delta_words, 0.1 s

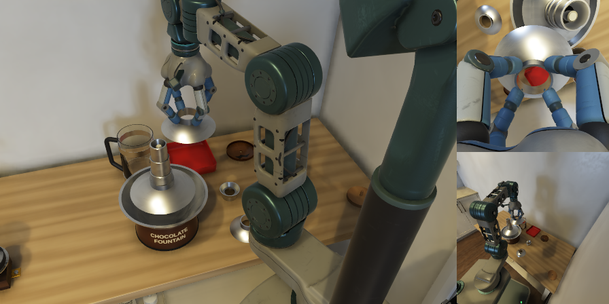R -80 578 819, 0 100 0, -59 0 81, 46, tips 0 -32 157, 34 0 157, 0 33 157, -32 0 157. Camera 914, 2 65 76, 100 -2 0

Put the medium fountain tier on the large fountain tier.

R left 9 up 7 near 8 tipaway 0 close 15t500515494i477502491m502476490r522502491
